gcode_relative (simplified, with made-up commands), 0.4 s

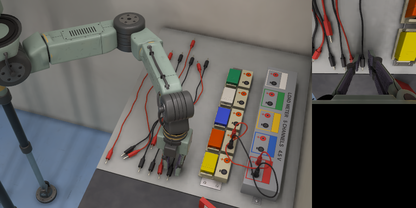R 676 -212 19, -2 -5 -100, 95 -32 0, 22. Base. Camera 621 -873 1084, 1 64 -77, 100 -2 -1

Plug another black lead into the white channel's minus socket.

G91 G1 X0.0 Y0.0 Z0.0 A0.0 B0.0 C0.0 S9.5
